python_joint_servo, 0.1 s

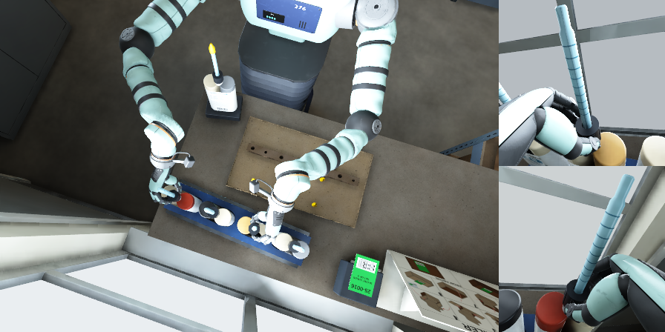R joints 82 45 -56 75 72 -80 111, 703 -143 243, 23 40 -89, 86 -50 -1, 24, tips 12 21 104, 18 58 105, 4 58 105. L joints 73 29 -32 71 56 -85 106, 719 102 244, 28 -49 -83, -86 -51 0, 24, tips 13 -21 104, 18 -57 106, 3 -57 105. Torso joints 228. Base. Camera 721 90 1061, -20 -7 -98, -31 95 0
right.servo_j([1.437, 0.786, -0.972, 1.318, 1.263, -1.394, 1.943])
right.gripper.move(0.024)
right.move_thumb(0.012, 0.021, 0.104)
right.move_index(0.018, 0.058, 0.105)
right.move_middle(0.004, 0.058, 0.105)
left.servo_j([1.276, 0.511, -0.553, 1.237, 0.976, -1.490, 1.846])
left.gripper.move(0.024)
left.move_thumb(0.013, -0.021, 0.104)
left.move_index(0.018, -0.057, 0.106)
left.move_middle(0.003, -0.057, 0.105)
torso.move(0.228)
base.move(0.000, 0.000, 0.000)

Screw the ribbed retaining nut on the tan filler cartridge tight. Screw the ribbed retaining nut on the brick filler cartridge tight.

right.servo_j([1.499, 0.689, -1.031, 1.290, 1.231, -1.740, 2.491])
right.gripper.move(0.010)
right.move_thumb(0.015, 0.038, 0.099)
right.move_index(0.017, 0.048, 0.102)
right.move_middle(0.004, 0.054, 0.103)
left.servo_j([1.299, 0.543, -0.486, 1.053, 1.321, -1.285, 1.165])
left.gripper.move(0.009)
left.move_thumb(0.014, -0.040, 0.099)
left.move_index(0.017, -0.044, 0.102)
left.move_middle(0.003, -0.051, 0.103)
